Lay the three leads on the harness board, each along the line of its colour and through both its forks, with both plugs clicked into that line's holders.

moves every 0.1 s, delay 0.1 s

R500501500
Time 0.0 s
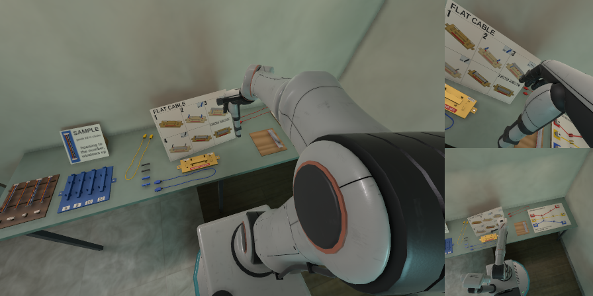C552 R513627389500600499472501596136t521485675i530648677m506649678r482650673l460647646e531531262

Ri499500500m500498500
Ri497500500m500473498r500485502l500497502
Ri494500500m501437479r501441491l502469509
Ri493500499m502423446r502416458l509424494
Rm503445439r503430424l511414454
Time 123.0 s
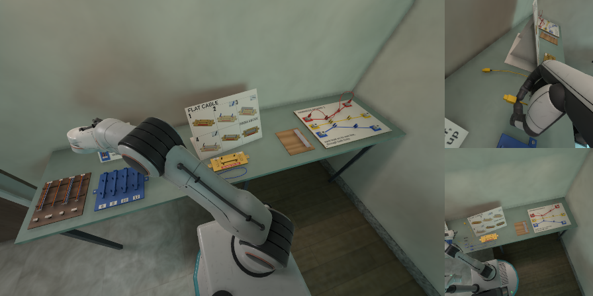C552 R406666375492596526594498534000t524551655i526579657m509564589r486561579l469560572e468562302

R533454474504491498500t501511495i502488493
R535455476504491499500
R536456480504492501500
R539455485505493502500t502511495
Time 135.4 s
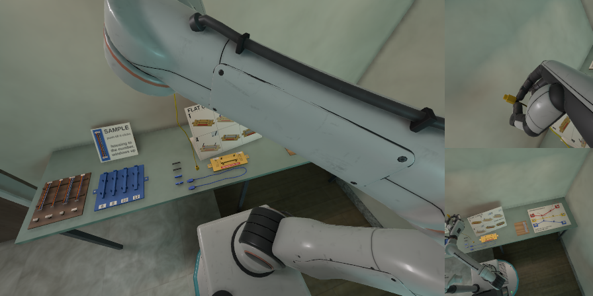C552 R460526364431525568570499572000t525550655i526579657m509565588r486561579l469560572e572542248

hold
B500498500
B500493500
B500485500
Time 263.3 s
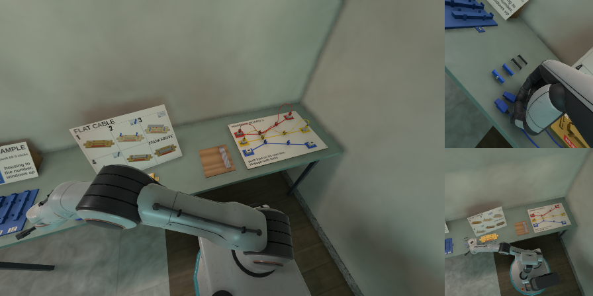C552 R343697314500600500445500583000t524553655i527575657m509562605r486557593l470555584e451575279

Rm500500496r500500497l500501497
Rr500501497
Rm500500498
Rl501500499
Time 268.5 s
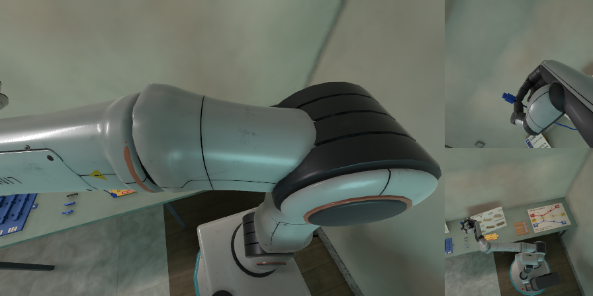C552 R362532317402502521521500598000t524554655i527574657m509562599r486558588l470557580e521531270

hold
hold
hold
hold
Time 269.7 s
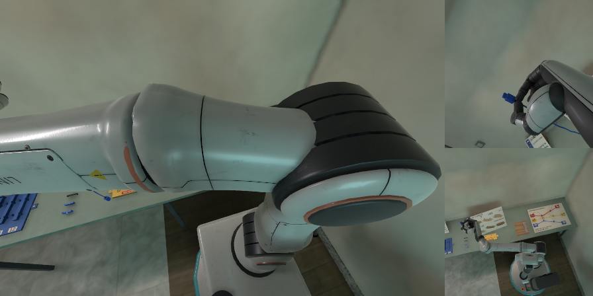C552 R362532317402502521521500598000t524554655i527574657m509562599r486558588l470557580e521531270

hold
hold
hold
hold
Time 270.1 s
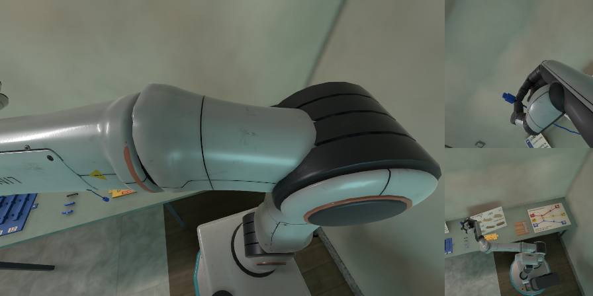C552 R362532317402502521521500598000t524554655i527574657m509562599r486558588l470557580e521531270

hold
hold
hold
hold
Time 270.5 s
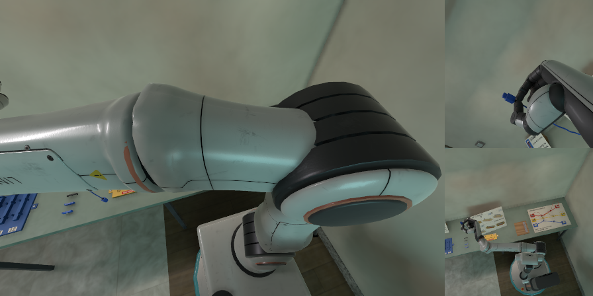C552 R362532317402502521521500598000t524554655i527574657m509562599r486558588l470557580e521531270

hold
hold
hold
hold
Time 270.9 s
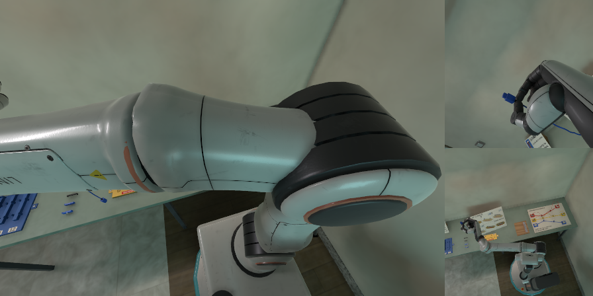C552 R362532317402502521521500598000t524554655i527574657m509562599r486558588l470557580e521531270

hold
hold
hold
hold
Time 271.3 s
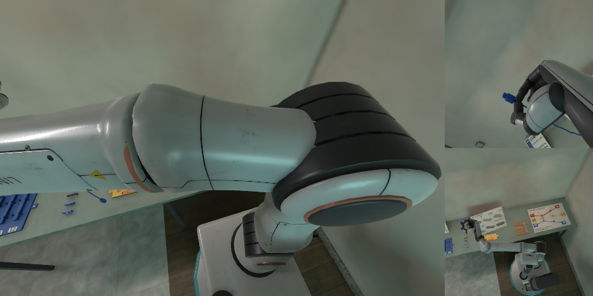C552 R362532317402502521521500598000t524554655i527574657m509562599r486558588l470557580e521531270

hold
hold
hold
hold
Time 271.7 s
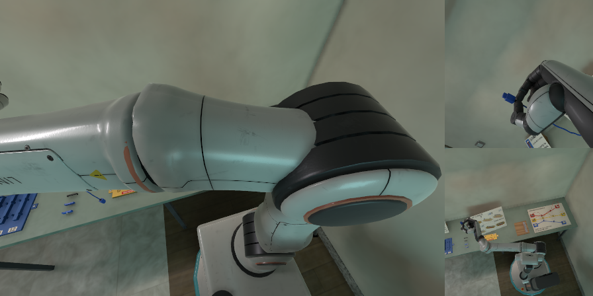C552 R362532317402502521521500598000t524554655i527574657m509562599r486558588l470557580e521531270

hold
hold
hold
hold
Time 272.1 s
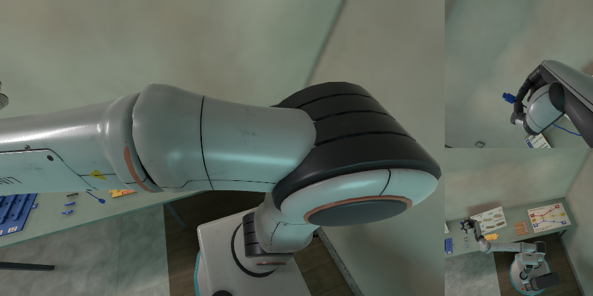C552 R362532317402502521521500598000t524554655i527574657m509562599r486558588l470557580e521531270

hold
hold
R503499502
R506498504500501500500
R510497506500502501500
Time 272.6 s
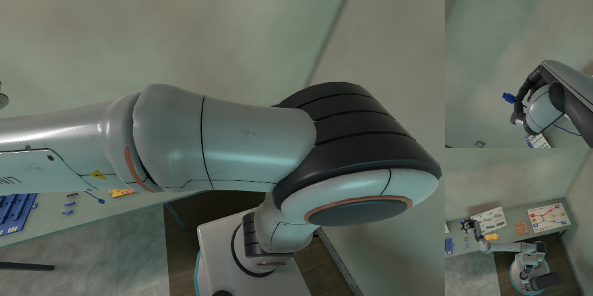C552 R363532317402502521521500598000t524554655i527574657m509562599r486558588l470557580e522531270

R513498506499503501500
R517498508499504501500
R521497509500505501500
R525497511500505501500
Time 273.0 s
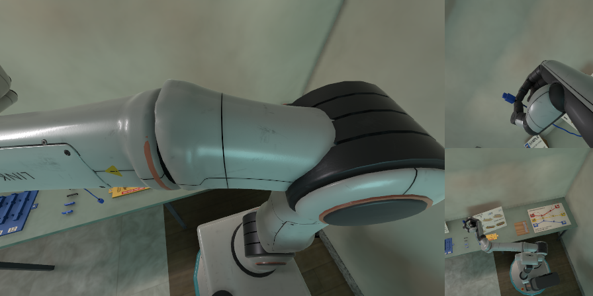C552 R368530320403501525525501597000t524554655i527574657m509562599r486558588l470557580e525531270

R528497513499505501500
R532497515499505502500
R535498517500506502500
R539498518500507501500
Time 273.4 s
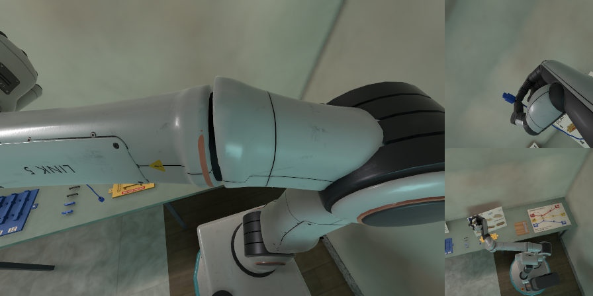C552 R380528326405499532532503595000t524554655i527574657m509562599r486558588l470557580e533531270

R543498519499508501500
R547497521499508502500
R550498523499509502500
R552500524499510502500
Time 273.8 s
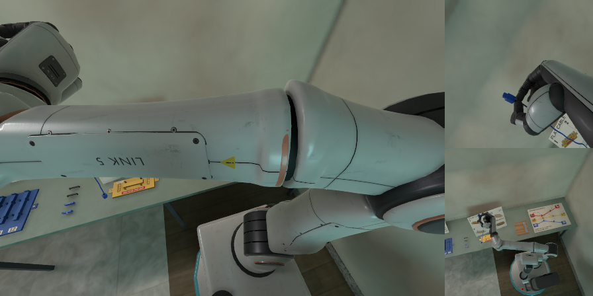C552 R399527335409496542542504591000t524554655i527574657m509562599r486558588l470557580e546533269

R553501524500510502500
R554501524500511503500
R554501523499512503500
R554502523499513502500
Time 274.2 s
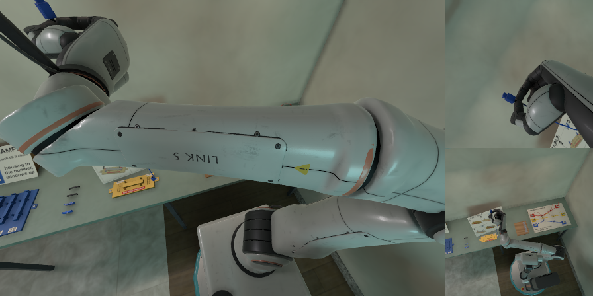C552 R423527345416493554554506584000t524554655i527574657m509562599r486558588l470557580e559537264

R554502522500513502500
R553502521500513503500
R554502521499514503500
R555503521499515502500
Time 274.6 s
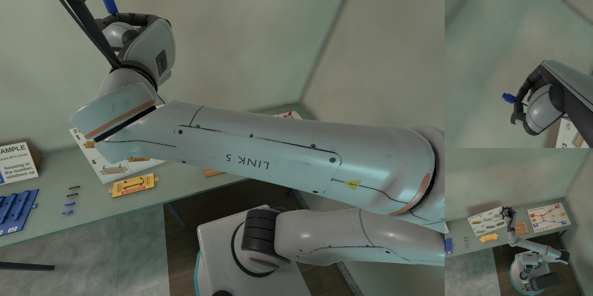C552 R447527355427490568567508573000t524554655i527574657m509562599r486558588l470557580e569542257

R554503520500515502500
R555502519500516502500
R555503519499518501500
R556503519499519501500
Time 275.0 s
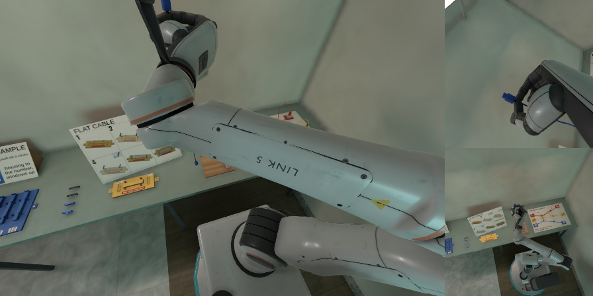C552 R472528364443488581581510558000t524554655i527574657m509562599r486558588l470557580e573547248

R555503518499519501500
R555503518499520500500
R555504518498521499500
R555504517498521499500
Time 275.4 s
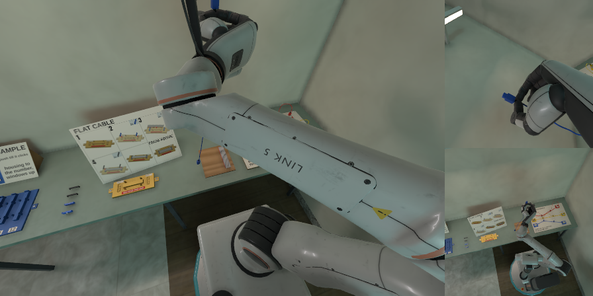C552 R501529374470489595594511531000t524554655i527574657m509562599r486558588l470557580e565547236

R556503517498522499500
R556503517497522499500
R555504517497523499500
R555504517496523498500
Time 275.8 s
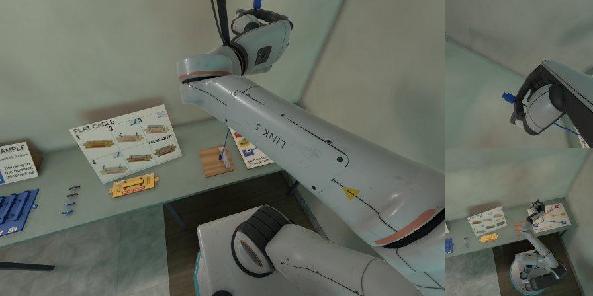C552 R523530380495492600599510506000t524554655i527574657m509562599r486558588l470557580e555544233

R555504517496523498500
R552504516497521499500
R549504515497520499500
R545503514497519499500
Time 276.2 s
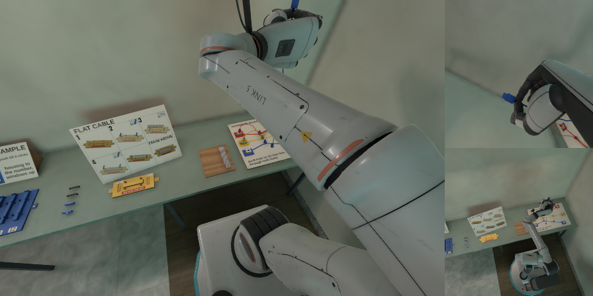C552 R549532387526496597597506475000t524554655i527574657m509562599r486558588l470557580e541537239

R541503513497517499500
R536503512497515500500
R532503510498513500500
R528503509498512499500
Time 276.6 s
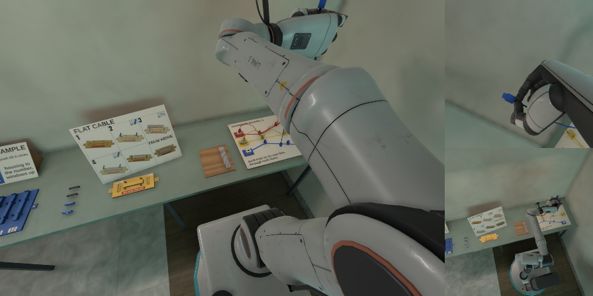C552 R568533391548500588588503452000t524554655i527574657m509562599r486558588l470557580e532533251

R525503508498511499500
R520502507499509500500
R516501506499508500500
R512501504499507499500
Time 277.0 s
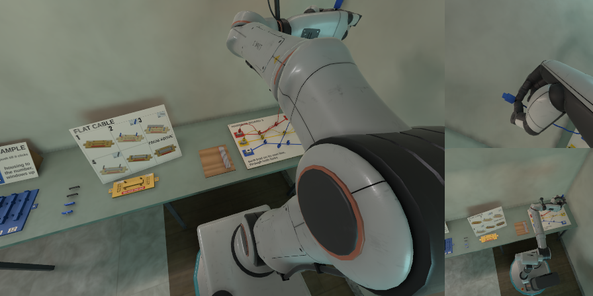C552 R580533394561502579579501439000t524554655i527574657m509562599r486558588l470557580e528531262

R509502503499505499500
R505502501500503500500
hold
R500501500
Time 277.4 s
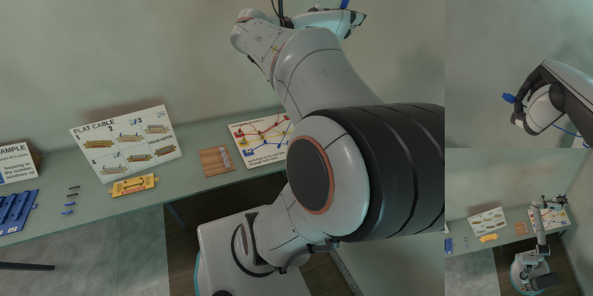C552 R584534395567502574574500433000t524554655i527574657m509562599r486558588l470557580e527531267

hold
hold
hold
hold
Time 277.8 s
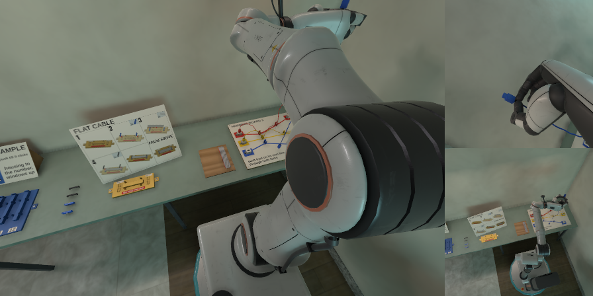C552 R584534395567502574574500433000t524554655i527574657m509562599r486558588l470557580e527531268

R499501499
hold
hold
hold
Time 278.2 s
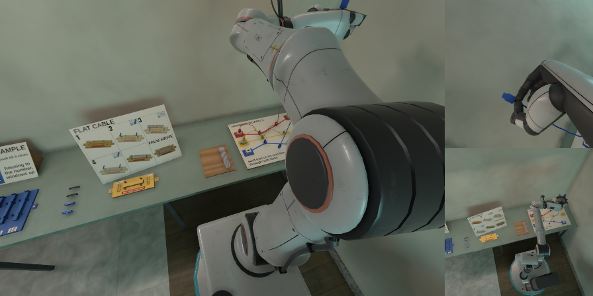C552 R584534395567502574574500433000t524554655i527574657m509562599r486558588l470557580e527531267

R504506503499501500500
R508510506498502499500
R511514506497503499500
R512515504497503500500
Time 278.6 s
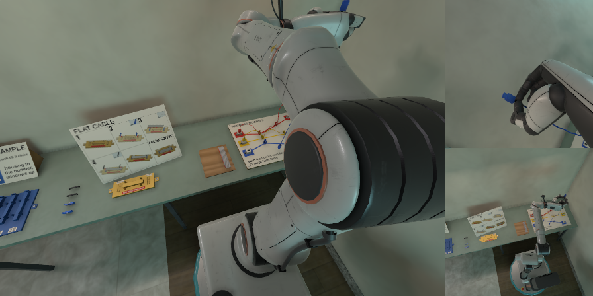C552 R586536396568503573573499432000t524554655i527574657m509562599r486558588l470557580e527531270

R515517505496503500500
R517518505496504499500
R519522507494504498500
R522525508493504496500
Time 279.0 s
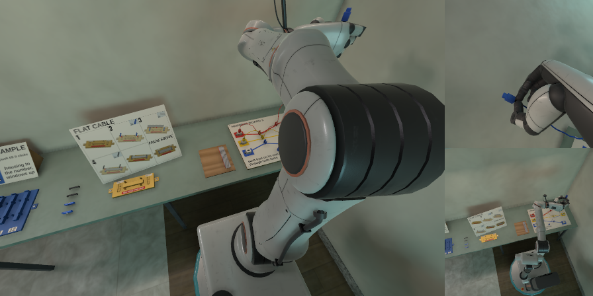C552 R593543398572506569570494428000t524554655i527574657m509562599r486558588l470557580e527531276

R526530509490500490500
R528534509487496483500
R528536509485493481500
R526537510484492483500
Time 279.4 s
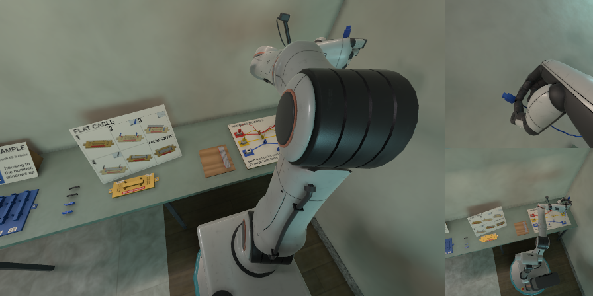C552 R604555402573506568567473430000t524554655i527574657m509562599r486558588l470557580e528532284

R523538511485490485500
R521539513485489487500
R517539515486488490500
R513540517486487491500
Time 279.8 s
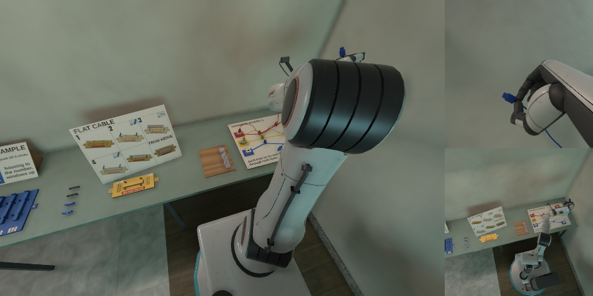C552 R614572408564507576565443450000t524554655i527574657m509562599r486558588l470557580e532533291

R507541518485485492500
R502541518485484494500
R495540516486484495500
R490540514486483496500
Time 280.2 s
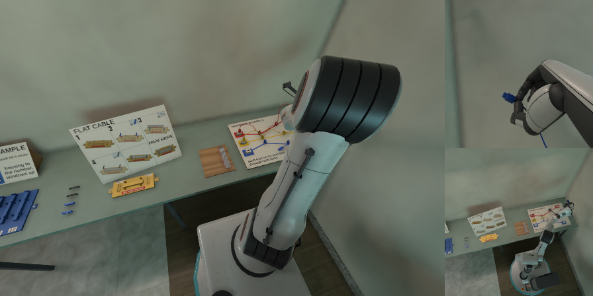C552 R617590417548518586566428479000t524554655i527574657m509562599r486558588l470557580e538536297

R484540511486482496500
R480539508486481496500
R476538506485481497500
R475537503485482497500
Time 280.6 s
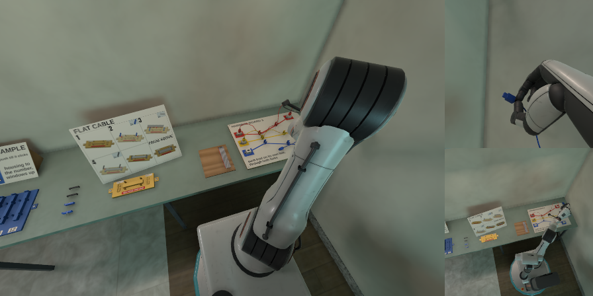C552 R609610423524536590561422515000t524554655i527574657m509562599r486558588l470557580e544538300

R473536499485482497500
R473536496485482497500
R473535493485482496500
R473535490485482496500
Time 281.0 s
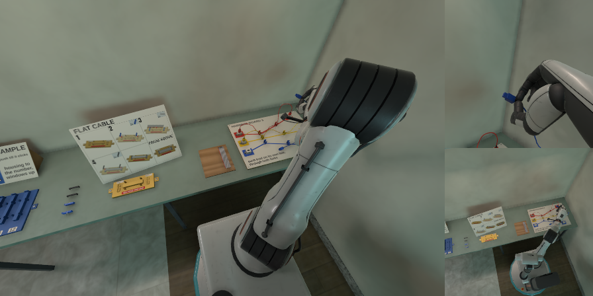C552 R596627422503555583550427547000t524554655i527574657m509562599r486558588l470557580e547538299

R472534488485482495500
R473533487485482494500
R474533486484482493500
R475534484484482493500
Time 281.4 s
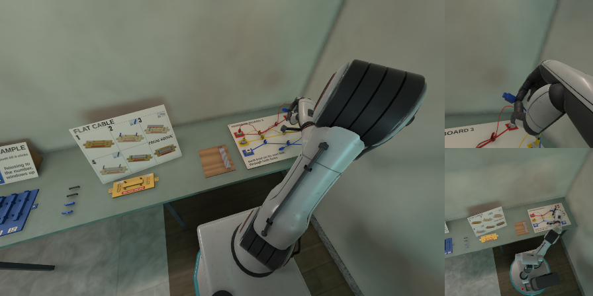C552 R584643416488572568528437572000t524554655i527574657m509562599r486558588l470557580e549538298

R476534483484481492500
R476534482484481491500
R477534481484481489500
R478534481485480488500
